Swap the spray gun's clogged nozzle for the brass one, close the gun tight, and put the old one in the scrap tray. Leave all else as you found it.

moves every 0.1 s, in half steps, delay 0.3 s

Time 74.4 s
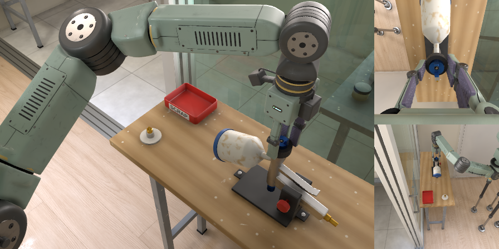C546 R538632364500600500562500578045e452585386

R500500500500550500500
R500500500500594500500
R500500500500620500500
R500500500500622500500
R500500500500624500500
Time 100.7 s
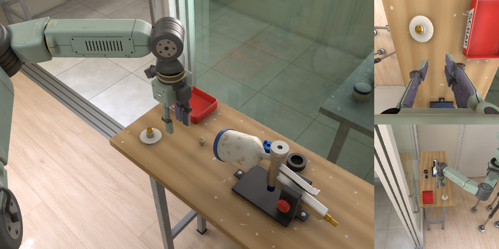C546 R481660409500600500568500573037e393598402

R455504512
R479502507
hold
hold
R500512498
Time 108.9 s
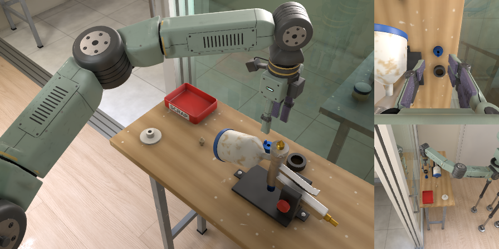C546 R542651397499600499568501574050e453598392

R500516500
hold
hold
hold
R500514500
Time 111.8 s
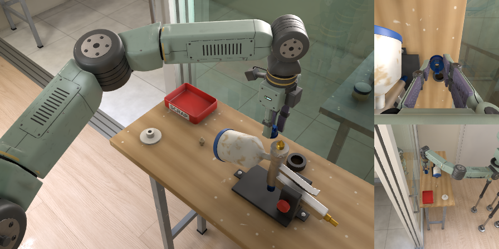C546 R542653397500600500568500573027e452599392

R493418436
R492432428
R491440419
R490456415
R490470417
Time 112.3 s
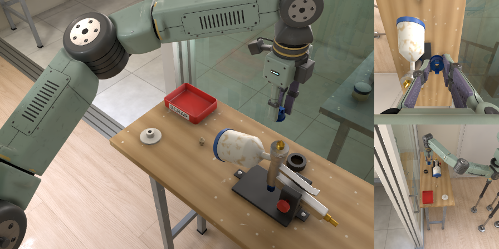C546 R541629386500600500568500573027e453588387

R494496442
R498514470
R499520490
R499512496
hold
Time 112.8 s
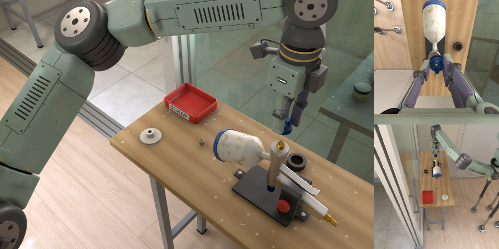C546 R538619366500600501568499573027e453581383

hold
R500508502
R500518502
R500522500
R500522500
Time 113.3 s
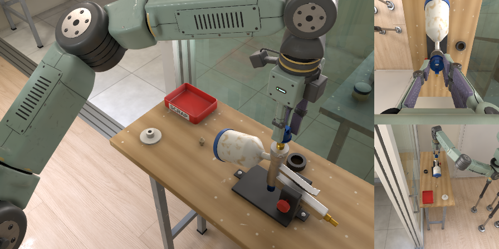C546 R538622364500600500568500573027e453582384

R500518500
R500516500
R500514500
R500514500
R500510500
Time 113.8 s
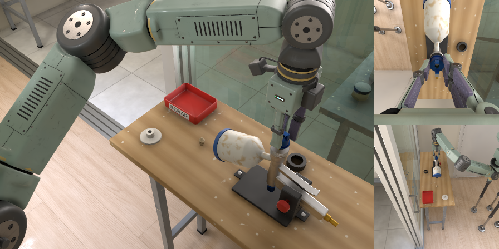C546 R538626364500600500568500573027e452583385

R500506500
hold
hold
hold
R500500500500500500521
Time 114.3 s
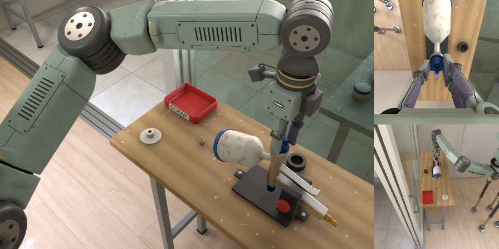C546 R538629364500600500568500573027e452585386

hold
hold
hold
hold
hold
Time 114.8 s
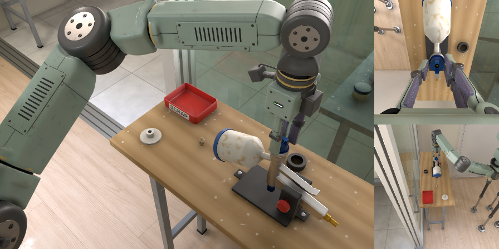C546 R538629364500600500568500573037e452585386

R500494500
R500482500
R500468500
R500456500
R512454512500500500521
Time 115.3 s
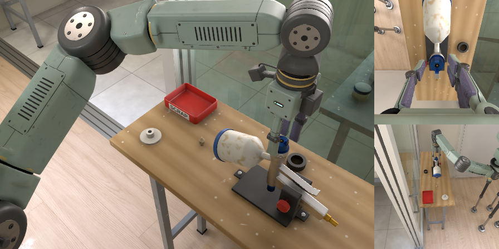C546 R538629364500600500568500573048e452584386

R531458532
R550480554
R560510566
R560540568
R553568559
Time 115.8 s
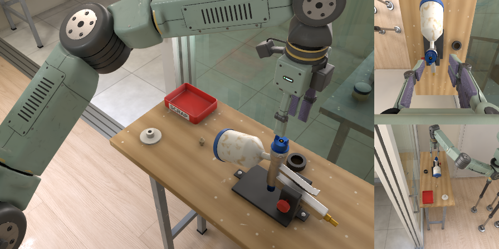C546 R542618369500600500568500573055e455581382

R541588545
R529598532
R519604522
R514608514
R507604509
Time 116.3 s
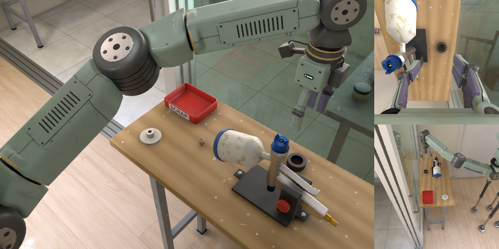C546 R555632383499600499568501573069e468590377

R505600505500498498500
R502584502
R500564500
R500538500
R500514500
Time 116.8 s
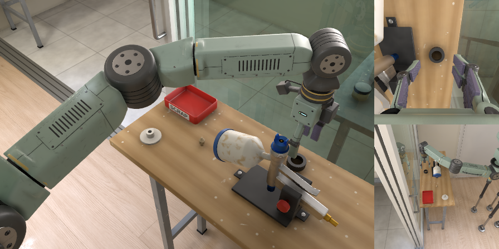C546 R558659386500600500567500574069e468602382

hold
hold
hold
R500510500
R500522500
R500530500
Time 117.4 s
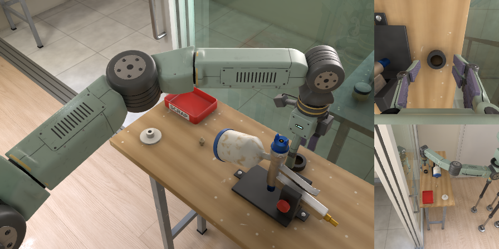C546 R558666386500600500567500574069e468607384

R500528500
R500520498
R500512500500500500460
R500506500500500500460
R500504500500500500460
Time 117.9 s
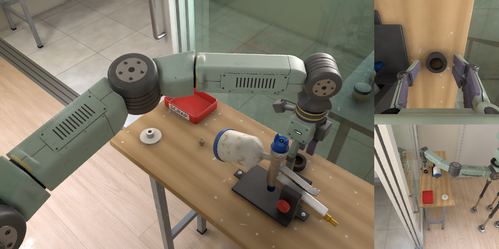C546 R558671386500600500567500574069e468609384

R500502500500500500460
R500500500500500500460
R500500500500500500460
R500500500500500500490
R500500500500500500490
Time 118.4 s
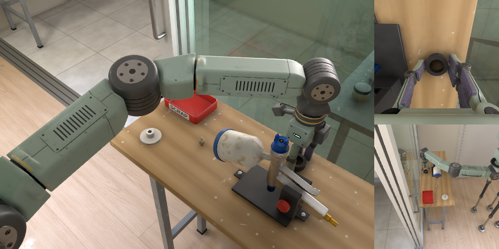C546 R558673386500600500567500574046e468610384

R500500500500500500490
hold
hold
R500492500
R500482500
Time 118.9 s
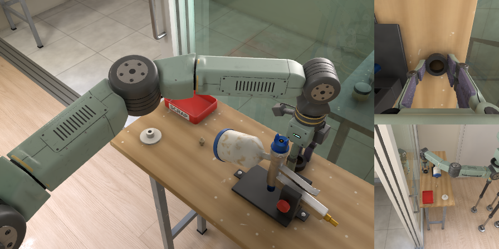C546 R558673386500600500567500574044e468610385

R500468500
R500456500
R500436500
R500416500500498500500
R500400500
R500394498500498500500
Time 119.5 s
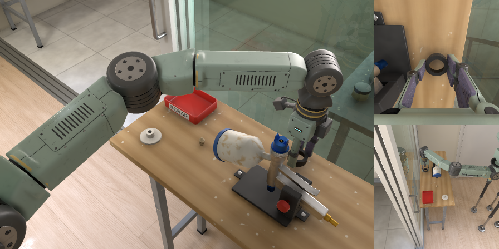C546 R558667386500600500567500574044e467607384

R497392496500496502500
R493398491500496502500
R486400484500496500500
R474402473500496500500
R459420455500496500500
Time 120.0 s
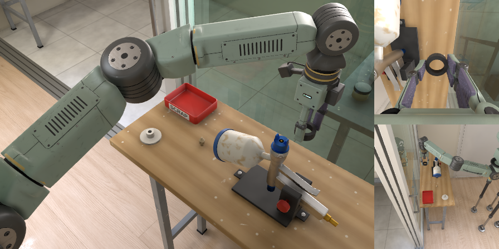C546 R558642386500600500566500575044e469596379

R447442441500496500500e452464521
R438470434500496502500e444474530
R438494434498496502500
R452510448
R469512466
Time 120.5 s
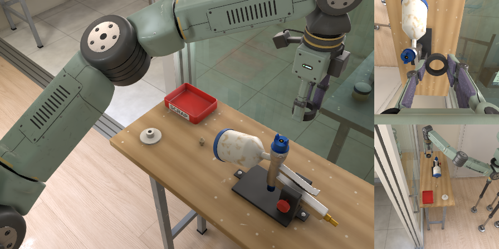C546 R550619376501600500563499578044e462584378

R483508482
R492504489
R497502496500498500500
hold
hold
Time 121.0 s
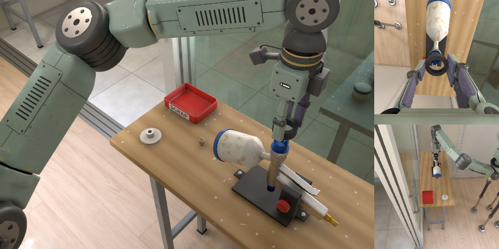C546 R539620365500600500561500579044e453581383

hold
R500510500
R500520500
R500524500
R500522500
R500522500
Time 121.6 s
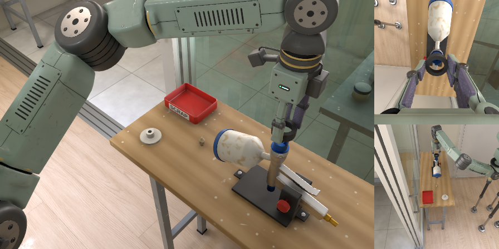C546 R538620364500600500561500579044e453581383

R500524500
R500524500
R500520500
R500516500
R500516500
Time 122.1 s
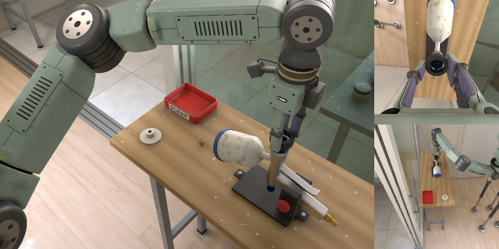C546 R538627364500600500561500579044e452583385

R500512502
R500508500
R500504500
hold
hold
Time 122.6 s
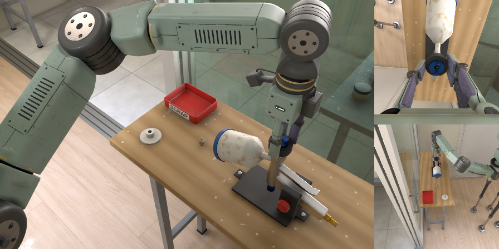C546 R538631364500600500561500579044e452585386

R500500500500550500500
R500500500500598500500
R500500500500620500500
R500500500500622500500
R500500500500624500500e509532509
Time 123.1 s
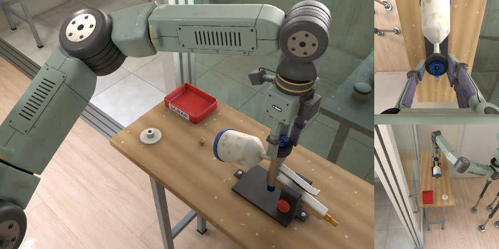C546 R538632364500600500577500564044e452586387

R500500500500622500500
R500500500500624500500
R500500500500622500500
R500500500500624500500
R500500500500622500500e502500500
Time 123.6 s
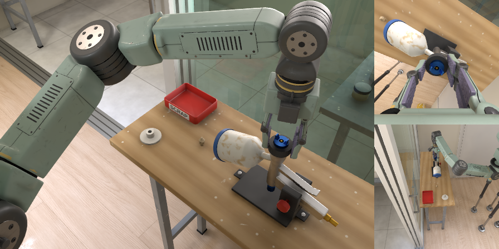C546 R538632365500600500592500461044e454593389

R500500500500622500500
R500500500500624500500
R500500500500622500500e502500500
R500500500500620500500e496488499
R500500500500620500500
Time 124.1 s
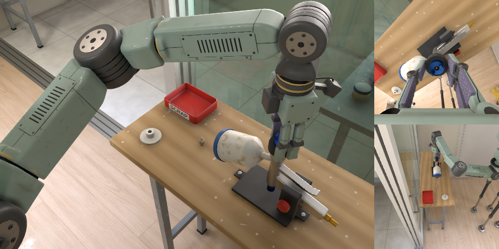C546 R538632365500600500506500400044e455596390

R500500500500622500500
R500500500500624500500e500494498
R500500500500622500500
R500500500500624500500
R500500500500624500500e500500500
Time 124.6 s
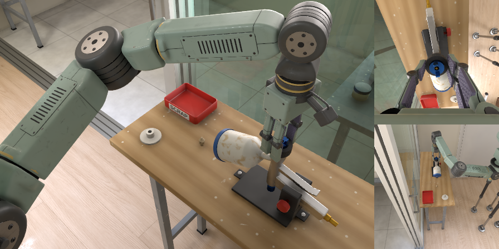C546 R538632364500600500414500449044e455597390

R500500500500622500500e496490499
R500500500500622500500
R500500500500624500500
R500500500500624500500e498494498
R500500500500622500500
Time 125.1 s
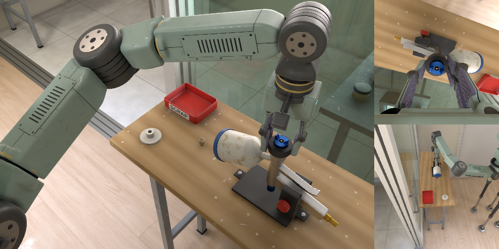C546 R538632364500600500415500553044e455596389

R500500500500616500511
R500500500500574500500
hold
hold
R500502500500492500500
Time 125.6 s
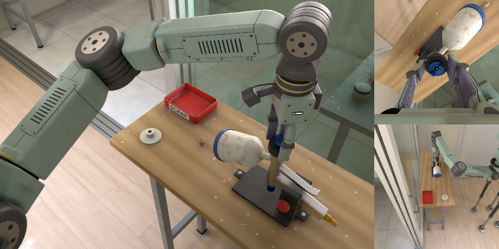C546 R538632364500600500504500600049e456597390

R500502502500450500500
R500500502500404500500
R500498500500380500500
R500498498500376500500
R500500500500374500500
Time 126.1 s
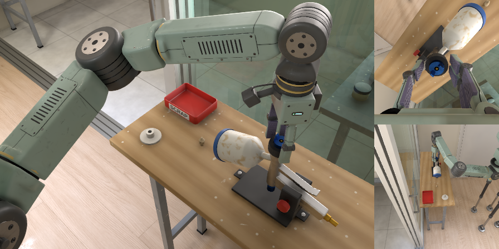C546 R538632365500600500487500599055e456597390

R500500500500376500500e491470493
R500500500500374500500
R500500500500378500500
R500500500500378500500
R500500502500374500500e495490497
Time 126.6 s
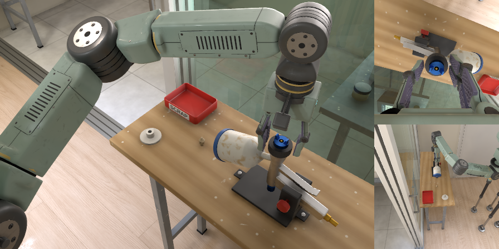C546 R538632364500600500405500531055e454591388

R500500500500376500500e498500500
R500500500500376500500
R500500500500374500500e500500500
R500498500500376500500
R500500500500376500500e503508504
